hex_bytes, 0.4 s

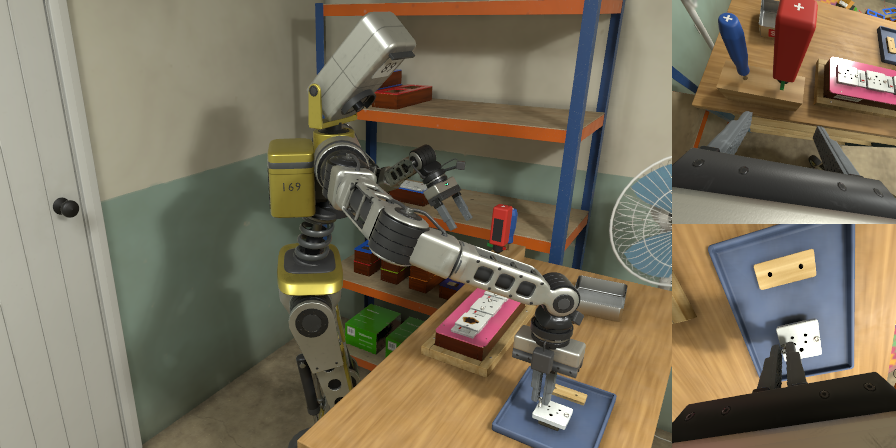R 371 661 841, 0 100 0, 81 0 -58, 8. L 343 552 1466, 48 79 -39, -62 0 -78, 86. Base. Camera 715, 0 36 93, 100 1 0

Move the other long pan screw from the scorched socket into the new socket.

7FE7FC81D800800800F36800800800800800800382800800800
